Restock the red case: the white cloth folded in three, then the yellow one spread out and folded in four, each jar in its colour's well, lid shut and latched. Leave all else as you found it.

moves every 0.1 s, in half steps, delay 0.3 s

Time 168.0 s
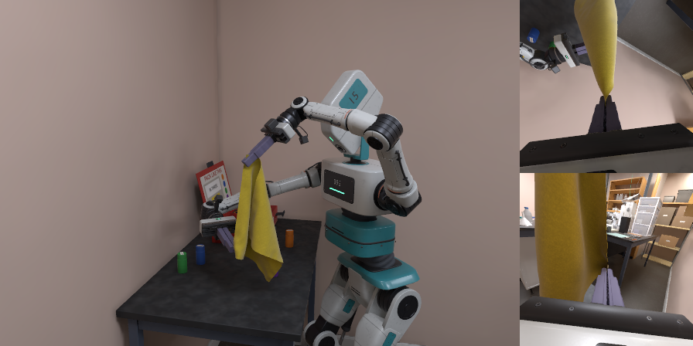C510 R477616534541521411409499458002e496599652 L485548542431565466544500410002e584520513

hold
hold
hold
hold
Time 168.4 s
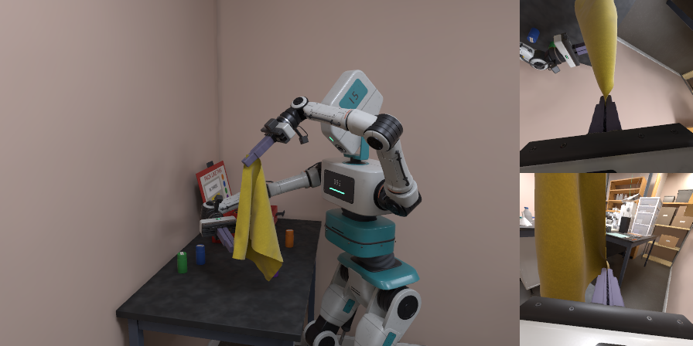C510 R477616534541521411409499458002e496599652 L485548542431565466544500410002e584520513

hold
hold
hold
hold
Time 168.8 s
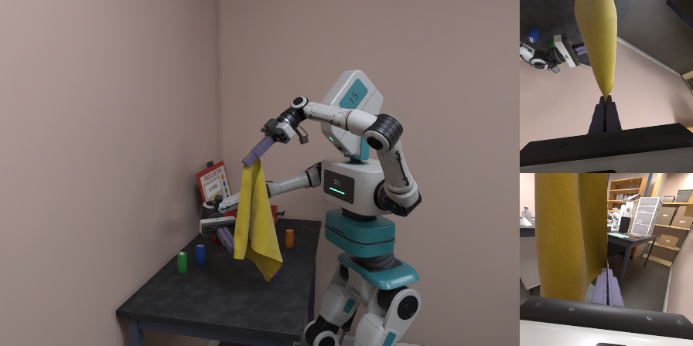C510 R477616534541521411409499458002e496599652 L485548542431565466544500410002e584520513

hold
hold
hold
hold
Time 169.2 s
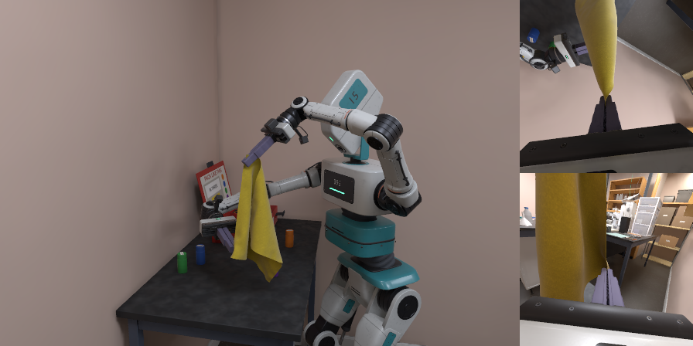C510 R477616534541521411409499458002e496599652 L485548542431565466544500410002e584520513

hold
hold
hold
hold
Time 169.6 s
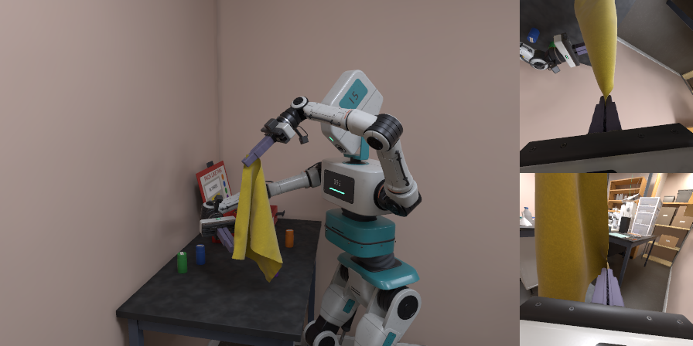C510 R477616534541521411409499458002e496599652 L485548542431565466544500410002e584520513

hold
hold
hold
hold
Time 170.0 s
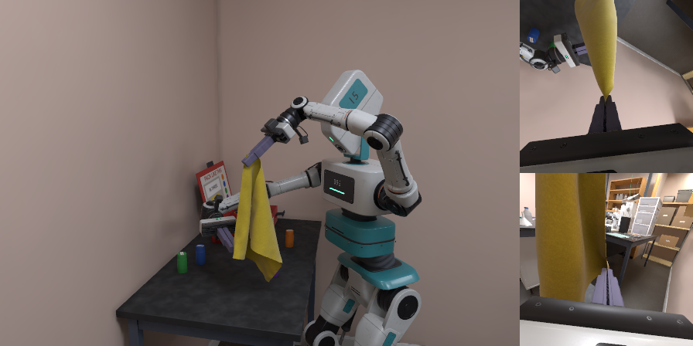C510 R477616534541521411409499458002e496599652 L485548542431565466544500410002e584520513

hold
hold
hold
hold
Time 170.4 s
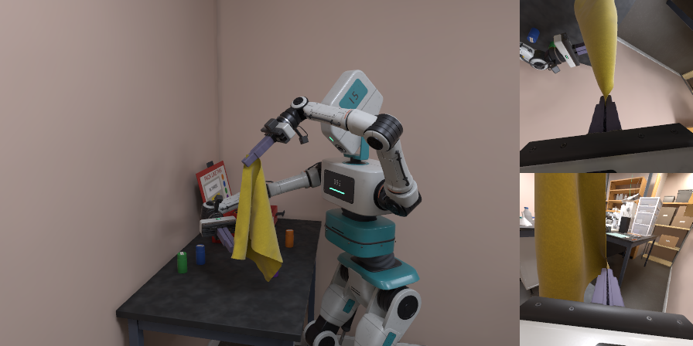C510 R477616534541521411409499458002e497599652 L485548542431565466544500410002e584520513

hold
hold
hold
hold
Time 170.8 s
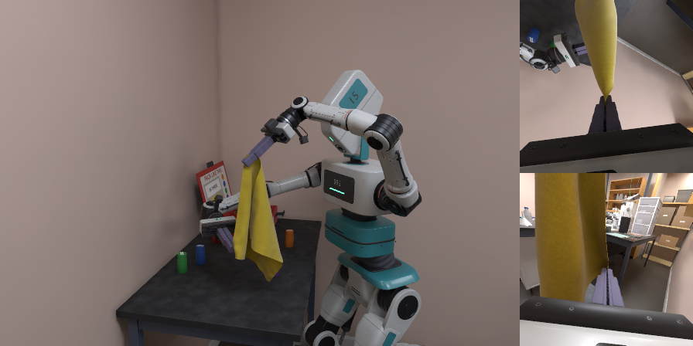C510 R477616534541521411409500458002e497599652 L485548542431565466544500410002e584520513

hold
hold
hold
hold
